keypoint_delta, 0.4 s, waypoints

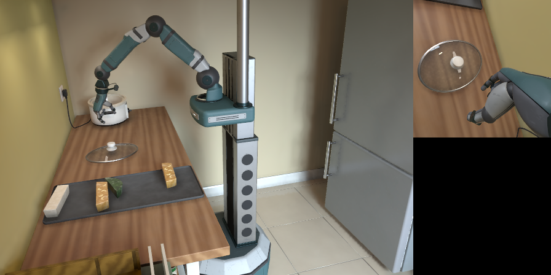R -537 550 1667, 28 86 42, -68 49 -55, 40, tips 15 9 125, 15 84 126, 6 44 74. Base. Camera 711, -1 38 92, 100 4 0

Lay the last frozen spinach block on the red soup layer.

R539513413452482547489498517t500500500i500500500m500500500
